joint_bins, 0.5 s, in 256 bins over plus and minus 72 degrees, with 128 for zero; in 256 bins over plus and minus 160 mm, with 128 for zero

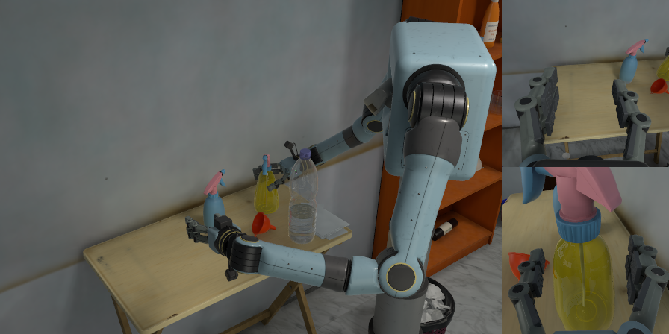R joints 10 24 34 -49 62 -130, 476 -365 120, 79 58 -21, 60 -80 0, 88. L joints 4 27 93 95 -53 -74, 531 227 351, 62 -76 -22, -78 -62 -4, 62. Torso joints 608. Camera 206 1383 1187, 15 -86 -50, -99 -17 -1

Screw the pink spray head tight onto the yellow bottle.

110 135 149 142 121 135 215 128 128 128 128 128 128 153 128
